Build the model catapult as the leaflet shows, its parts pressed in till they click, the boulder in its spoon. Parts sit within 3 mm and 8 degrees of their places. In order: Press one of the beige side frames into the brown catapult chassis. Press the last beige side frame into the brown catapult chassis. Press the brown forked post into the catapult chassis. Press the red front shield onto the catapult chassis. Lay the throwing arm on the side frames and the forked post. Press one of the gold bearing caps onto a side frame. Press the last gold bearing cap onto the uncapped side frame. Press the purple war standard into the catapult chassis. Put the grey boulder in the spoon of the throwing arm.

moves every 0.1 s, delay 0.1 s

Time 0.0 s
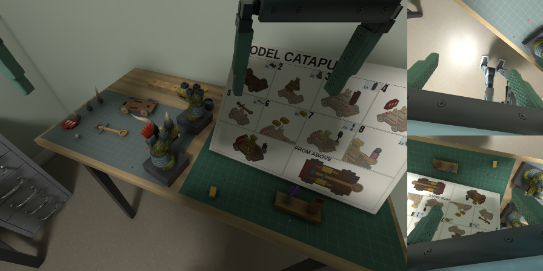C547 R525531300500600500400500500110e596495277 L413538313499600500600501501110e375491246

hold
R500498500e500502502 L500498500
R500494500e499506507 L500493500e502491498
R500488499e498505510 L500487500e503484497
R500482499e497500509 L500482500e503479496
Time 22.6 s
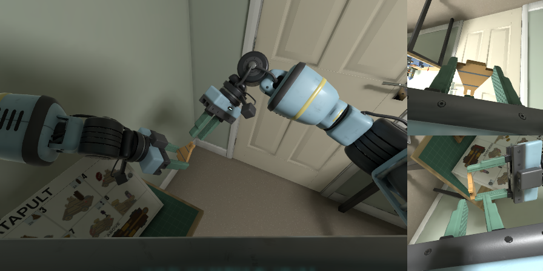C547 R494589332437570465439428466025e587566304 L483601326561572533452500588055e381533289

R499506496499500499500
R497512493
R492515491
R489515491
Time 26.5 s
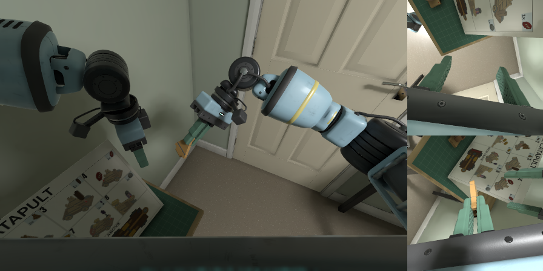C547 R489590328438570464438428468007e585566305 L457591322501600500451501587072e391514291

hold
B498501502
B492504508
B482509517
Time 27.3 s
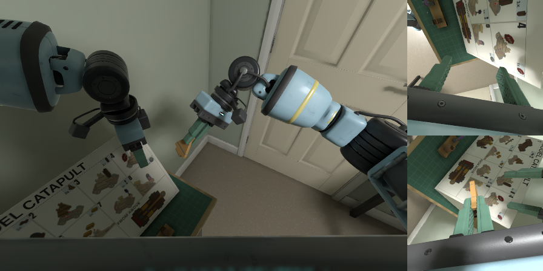C547 R489590328438570464438429467007e588566306 L457592322501600500451501587072e393514295

B446526550
B442527553
B440527555
B440527556
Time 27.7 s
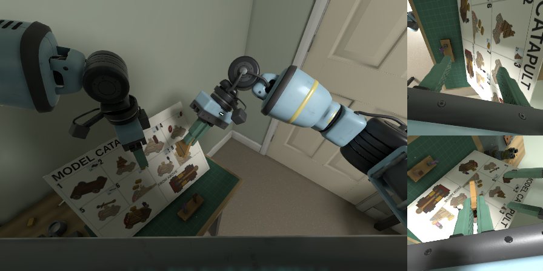C547 R489590328438570464438429467007e589566306 L457592322501600500451501587072e394514296

B441527556
B443526553
B447525549
R501500500 B452522544
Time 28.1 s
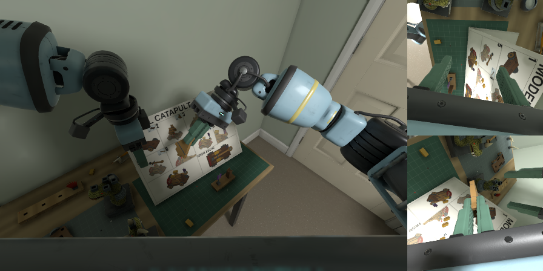C547 R489590328438570464438429467007e589566306 L457592322501600500451500587072e394514296

B459519538
B466516532
B475513524
B484508516
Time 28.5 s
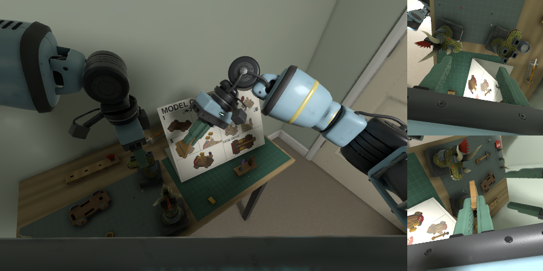C547 R489590328438570465438429467007e587566306 L457592322501600500451500587072e392514294

B493504507
B500502507
B504504517
B506508531
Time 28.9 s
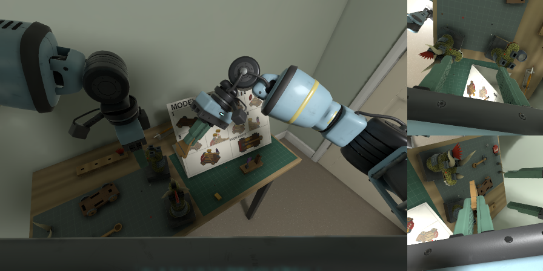C547 R489590328438570464438429467007e586566304 L457592322500600500451500587072e391514292

L497500500500500500500 B507513545
B508516556
B510518564
B511519569
